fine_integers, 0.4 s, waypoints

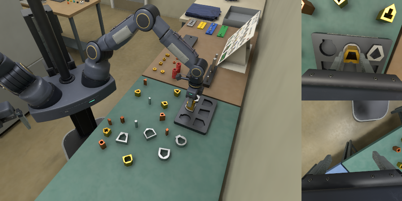R 352 -272 240, 0 0 -100, 0 100 0, 110. L 493 501 70, 0 0 -100, -49 87 0, 41. Base. Camera 950 -57 807, -58 38 -72, 55 83 -1
35205,-27232,23981,2,-31396,-3,11000,49263,50052,7034,7947,-30356,45,4146,0,0,0

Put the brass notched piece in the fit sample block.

35199,-27227,23981,2,-31405,-11,11000,49222,50078,6630,7945,-30355,51,3160,10,-11,-4
